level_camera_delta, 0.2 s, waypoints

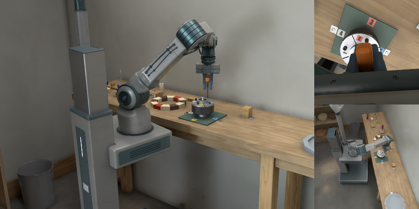R 222 578 1939, -1 100 0, 98 1 -20, 17. Base. Camera 720, -1 32 95, 100 4 0

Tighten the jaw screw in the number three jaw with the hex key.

R501501499499554500483
